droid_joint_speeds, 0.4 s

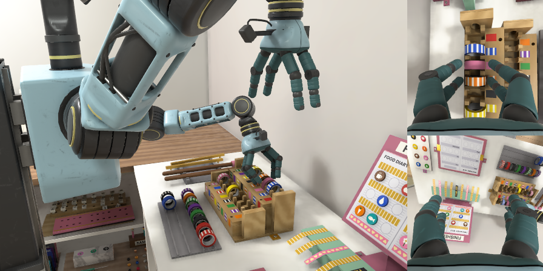R joints -11 133 36 104 -44 95 125, 392 -268 416, 0 0 -100, 0 100 0, 112, tips 19 -66 131, 19 66 131, -19 66 131, -19 -66 131. L joints 54 9 -48 69 66 -83 28, 552 -31 118, 2 -51 -86, -97 20 -14, 44, tips 19 30 131, 19 -30 131, -19 -30 131, -19 30 131. Torso joints 709. Base. Camera -15 -735 532, 44 85 -30, 88 -47 -3

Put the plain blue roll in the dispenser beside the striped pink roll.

[0.00, 0.00, 0.00, 0.00, 0.00, 0.00, 0.00, 0.00, 0.000, 0.000, 0.000, 0.000, 0.000, 0.000, 0.000, 0.000, 0.000, 0.000, 0.000, 0.000, -0.01, 0.18, 0.10, 0.51, 0.07, -0.26, 0.30, 0.61, 0.000, 0.000, 0.000, 0.000, 0.000, 0.000, 0.000, 0.000, 0.000, 0.000, 0.000, 0.000, 0.000, 0.000, 0.000, 0.000]
